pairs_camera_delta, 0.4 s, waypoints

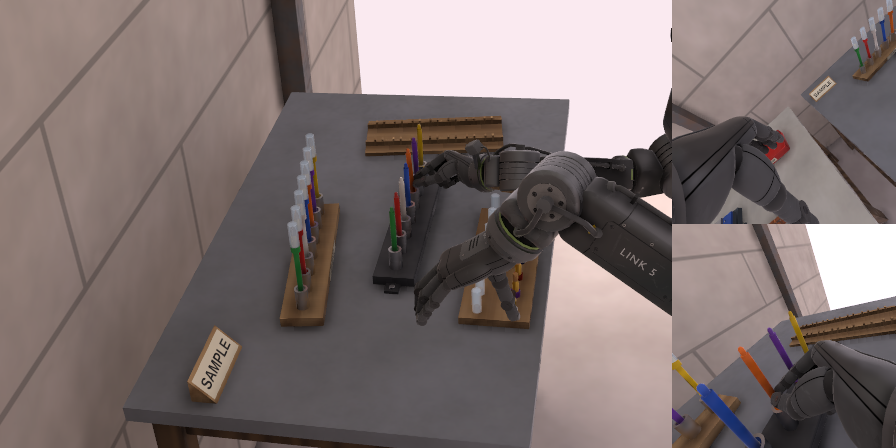R 145 -76 1978, -87 42 27, -1 -56 83, 0, tips 13 35 103, 13 47 106, 6 36 58, -8 35 52, -18 34 46. L 152 98 1282, 9 82 56, 97 5 -23, 81, tips 13 10 103, 18 -89 104, 3 -90 105, -11 -90 102, -24 -88 86. Base. Camera 1929, -9 -82 -56

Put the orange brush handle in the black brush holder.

R: position x=+0 y=+2 z=+1 rotation rx=+0.0 ry=+0.0 rz=-0.1 grip=+1 thumb thumb_x=+0 thumb_y=+2 thumb_z=+0 index index_x=+1 index_y=-4 index_z=-2 middle middle_x=+0 middle_y=+0 middle_z=+0 ring ring_x=+0 ring_y=+0 ring_z=+0 little little_x=+0 little_y=+0 little_z=-1 | L: position x=+0 y=+0 z=+0 | base forward=+0 left=+0 turn_left=+0.0
